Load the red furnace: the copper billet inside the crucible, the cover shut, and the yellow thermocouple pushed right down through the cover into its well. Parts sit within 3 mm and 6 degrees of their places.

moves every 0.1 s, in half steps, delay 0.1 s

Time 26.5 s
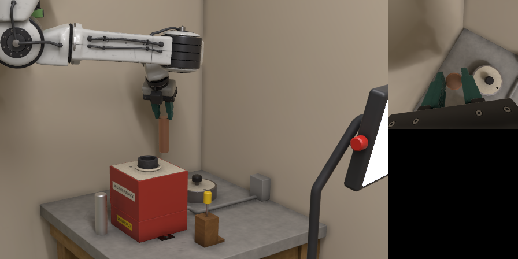C514 R481610731513587547596500473031e496544623

R489438398500508500500
R489444395500508500500
R488450393500510500500
R487454390500510500500
R490460386500508500500
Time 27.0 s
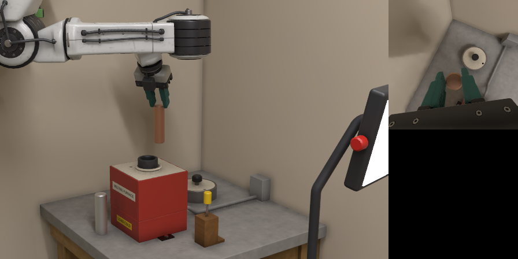C514 R478597705517587546594500465031e499534599

R490464386500508500500
R488470385499510502500
R486474384500510500500
R488484388500506500500
R488494400500504500500
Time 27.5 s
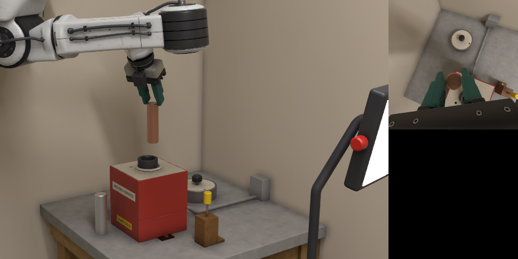C514 R475589675521587545591500458031e493528570

R492506424
R494516454
R497516479
hold
R499498497
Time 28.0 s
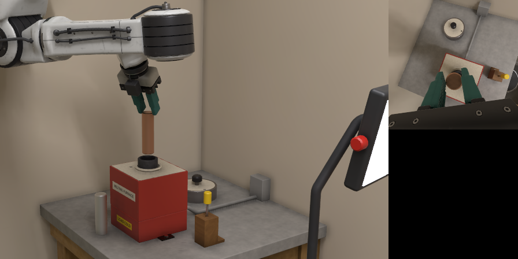C514 R474593661521587544590500457031e489530558

hold
hold
R498506499
R498516499e501506498
R498522499e502508501
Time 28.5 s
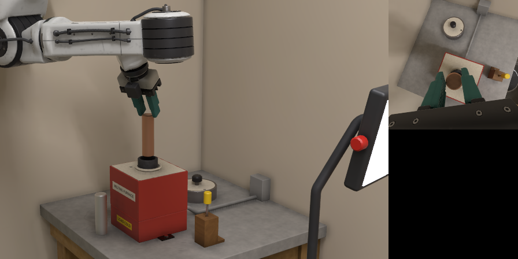C514 R474595661521587544590500457031e489532558

R499524497
R498536499
R498550499
R500562500
R498566499
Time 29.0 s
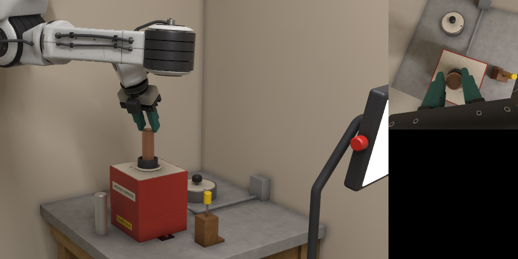C514 R474607661521587544590500457031e489540559

R498562499
R497554498
R499538497
R499522497
R498508499
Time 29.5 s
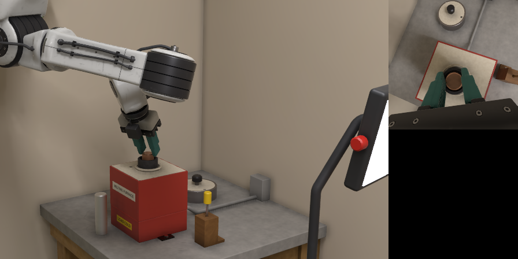C514 R474621661521587544590500457031e488551559

hold
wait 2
R500498500500500500523
hold
R500496500
hold
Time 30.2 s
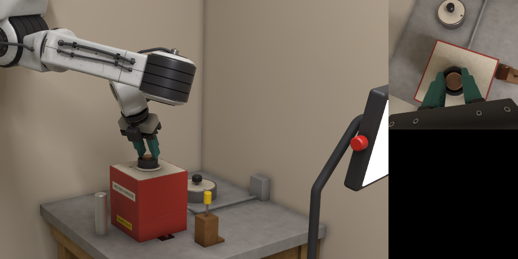C514 R474622661521587544590500457033e489551559

hold
hold
hold
hold
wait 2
R502484504
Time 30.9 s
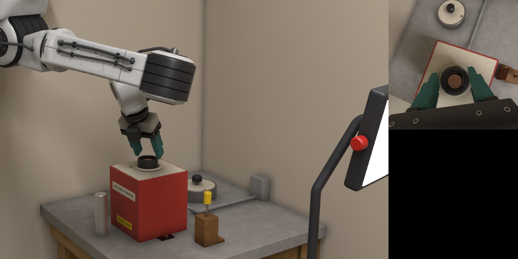C514 R474621661521587544590500457054e488551559

R505470510e510474511
R514472526500496500500
R524484541499494502500
R534496558496486502500
R542508572496480502500
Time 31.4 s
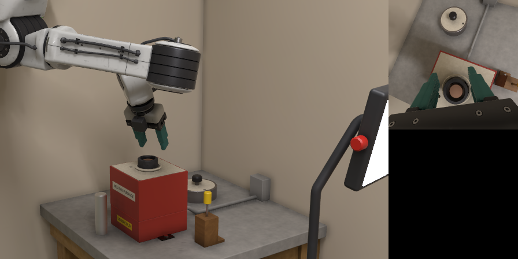C514 R479617669518588544592500462054e493546567

R548522585494474501500
R552530593492472502500
R554538594492470502500
R553544591494470501500
R551550587494470501500
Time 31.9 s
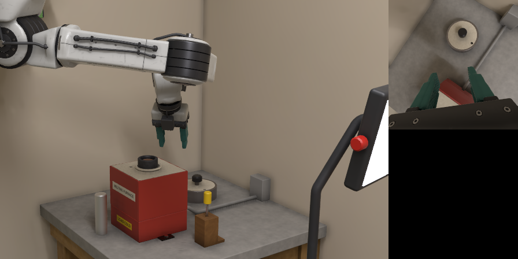C514 R492625693505591541599500486054e498549590

R549552586493470500500
R549558583493470500500
R546562577494472498500
R537562564494478498500
R530560550497484498500
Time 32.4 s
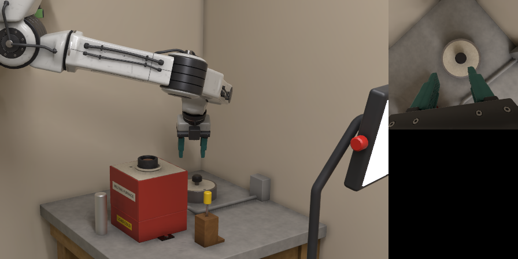C514 R504640714495594535599501511054e495561615

R520552532498490499500
R513544518
R505526508
hold
hold
